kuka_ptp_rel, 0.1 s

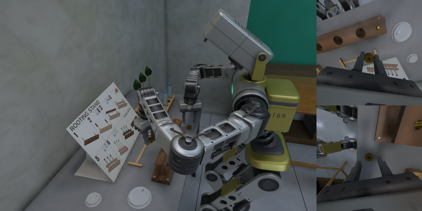R joints 72 32 -81 127 -103 98 -16, 304 -77 55, 0 0 -100, 94 33 0, 48. L joints 96 55 -86 109 -84 97 24, 420 236 156, 0 1 -100, 50 87 1, 27. Torso joints 353. Base. Camera 171 854 722, 27 -81 -52, -96 -29 -4

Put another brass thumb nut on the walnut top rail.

R: PTP_REL {A1 -0.52, A2 0.05, A3 -0.54, A4 -0.19, A5 -0.86, A6 -0.45, A7 -0.19}
L: GRIP(17.1)
